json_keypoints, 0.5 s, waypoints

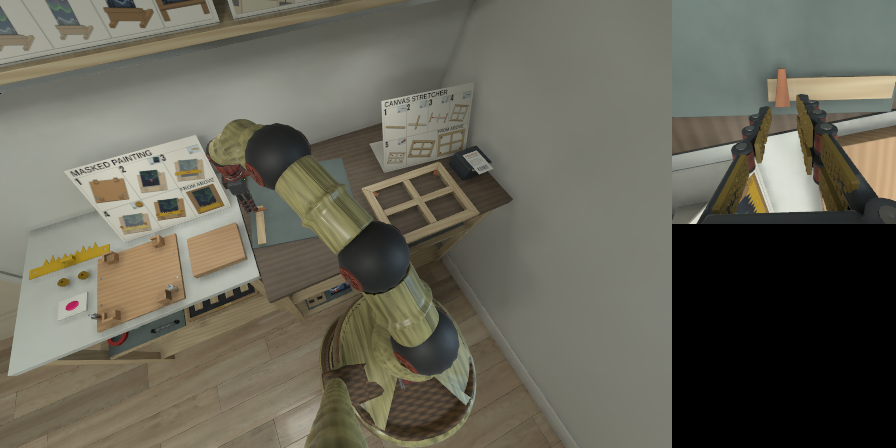R 637 388 73, -2 -2 -100, -100 -1 2, 30. Base. Camera 42 184 911, 46 -11 -88, -22 -98 1
{"arm": {"points": [638.9, 390.4, 193.1, 661.8, 388.5, 72.7, 612.0, 387.9, 73.5]}, "base": [0.0, 0.0, 0.000]}

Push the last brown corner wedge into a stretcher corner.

{"arm": {"points": [639.6, 400.0, 183.8, 663.0, 402.5, 63.6, 613.5, 397.0, 64.1]}}
